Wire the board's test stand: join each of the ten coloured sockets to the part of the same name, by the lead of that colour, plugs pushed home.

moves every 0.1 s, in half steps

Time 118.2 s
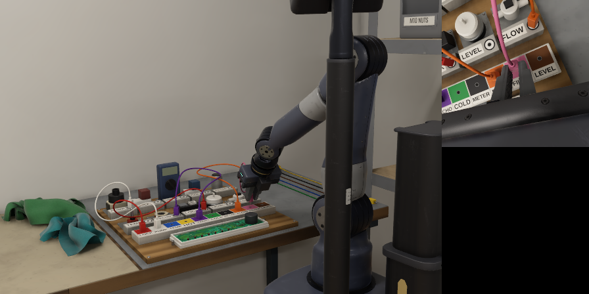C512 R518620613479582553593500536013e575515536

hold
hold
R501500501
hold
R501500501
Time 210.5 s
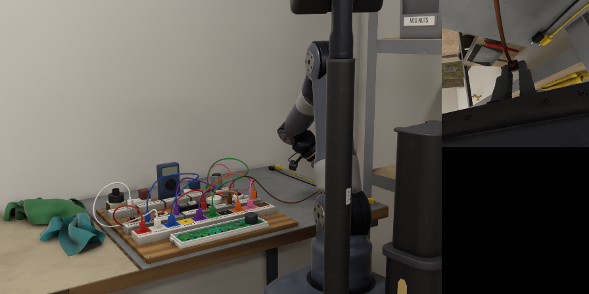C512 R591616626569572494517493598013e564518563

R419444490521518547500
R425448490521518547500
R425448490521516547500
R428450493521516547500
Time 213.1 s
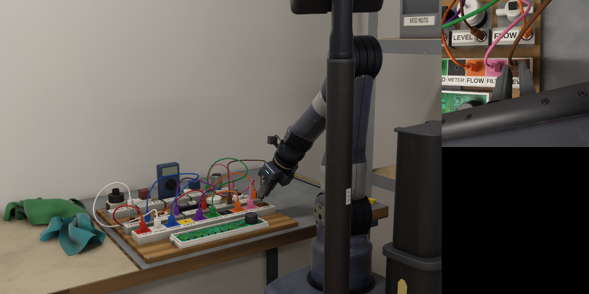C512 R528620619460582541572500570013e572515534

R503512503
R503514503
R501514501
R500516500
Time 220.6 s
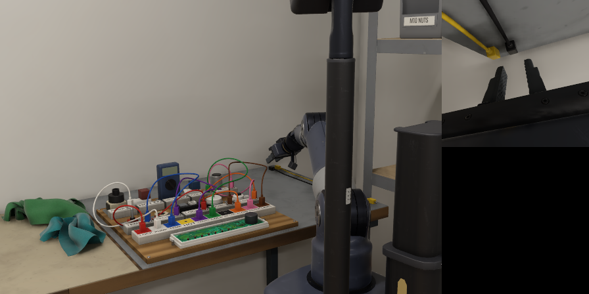C512 R547629750460557571413500451026e570571626

R494528494
R497522497
R500518497
R500514497
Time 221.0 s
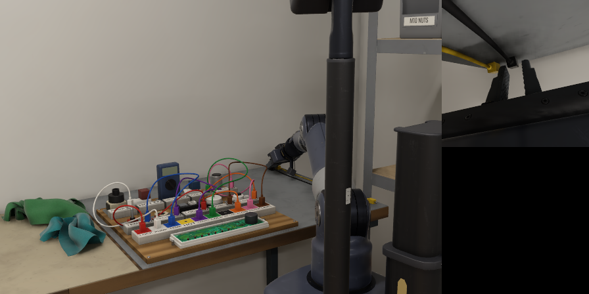C512 R547634749460557572412500452023e569573626

R501508499
hold
hold
R500498497500500500477
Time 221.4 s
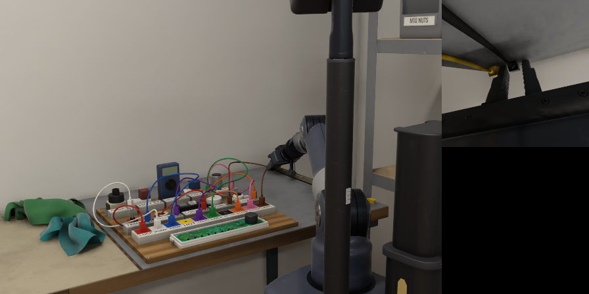C512 R547635749460557572412500452023e570573627

hold
hold
hold
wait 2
R500476497
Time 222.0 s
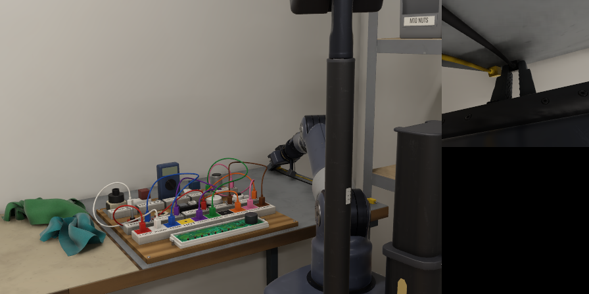C512 R547635749460557572412500452013e570573627

R497456492501498499500
R491438469503492492500
R482434445506486486500
R474438421508478480500
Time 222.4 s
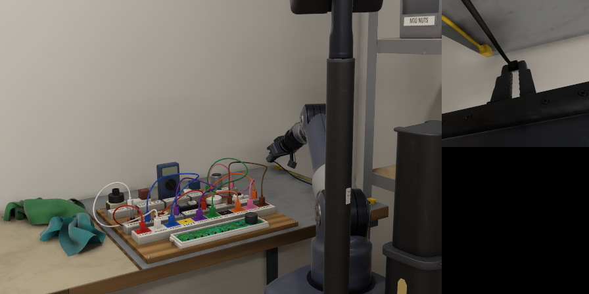C512 R545624744460558571415506447013e569562621

R470450408510472473500
R467454400511466469500
R466456398511464466500
R469458401513464465500
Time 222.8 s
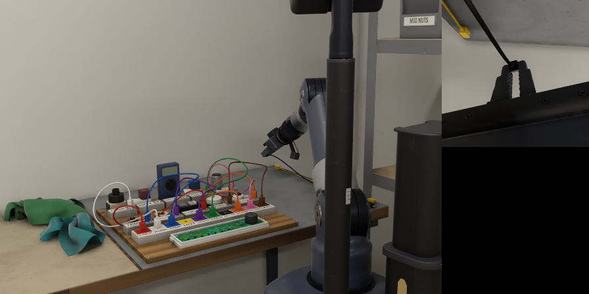C512 R539615726457561567430525433013e566542607

R470460402514462463500
R470462405513462465500
R469462410513462465500
R473462414513462465500
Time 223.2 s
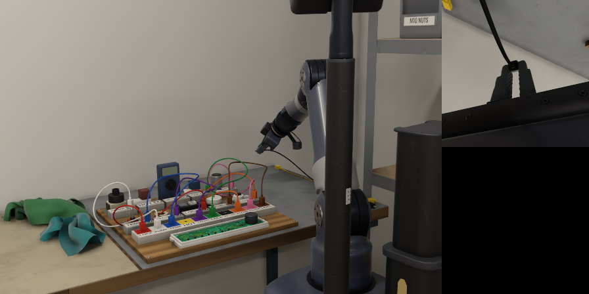C512 R532605703456566561465550421013e564530591

R474464415513462465500
R476466417513462465500
R473466419513462465500
R474466421513462465500
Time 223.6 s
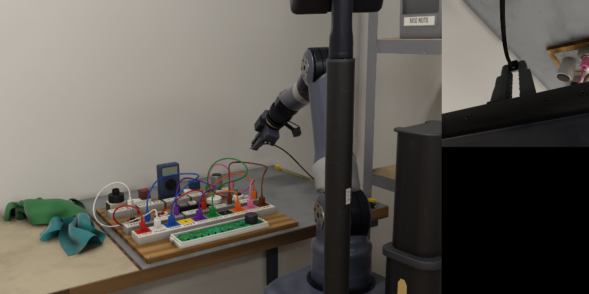C512 R526598685458572555503562422013e563522575

R476466419514464466500
R476468419514464466500
R476466419513464465500
R477468421513464465500
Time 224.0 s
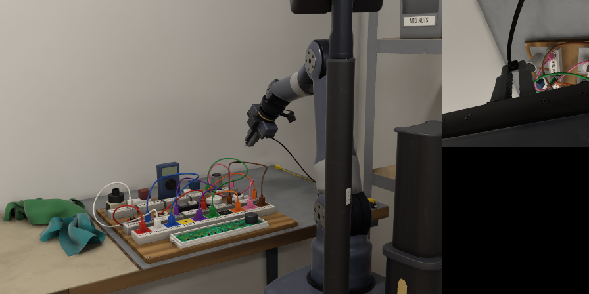C512 R520590668463577552540564434013e564517560

R477468418513462465500
R476470417513462465500
R474472415513462465500
R473476414513462465500
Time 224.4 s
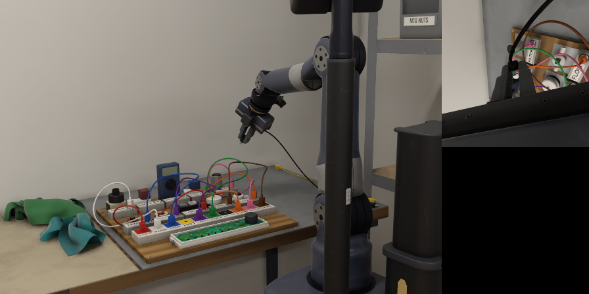C512 R515584650469581551572555457013e567515545

R473478411513464465500
R472482407513464465500
R472488404511462466500
R470498402511462466500
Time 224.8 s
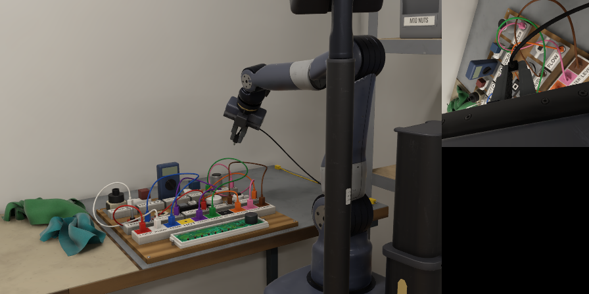C512 R508580630477583551592535485013e574515535

R469512401513464467500
R469532404513466467500
R473556411511466469500
R479580434508470472500
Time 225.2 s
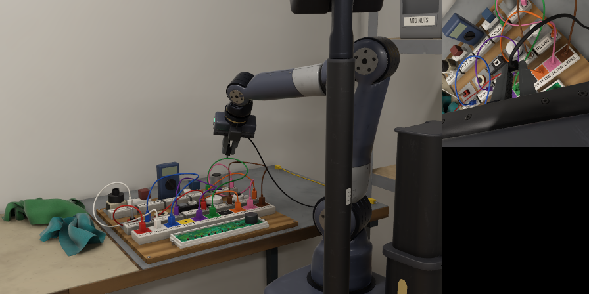C512 R502586610483582555599512513013e581516534

R484596456507476479500
R491604477504486487500
R497600489
R499588496
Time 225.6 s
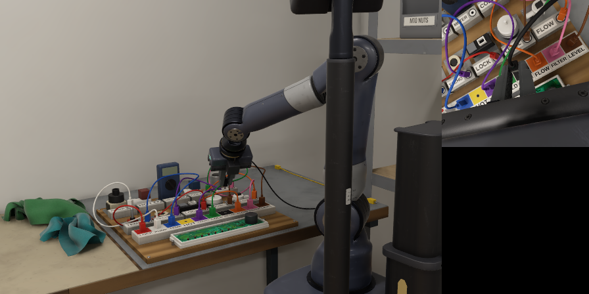C512 R499607603486582556597500524013e574515539

R500572500
R501548501
R503528500
R501512499
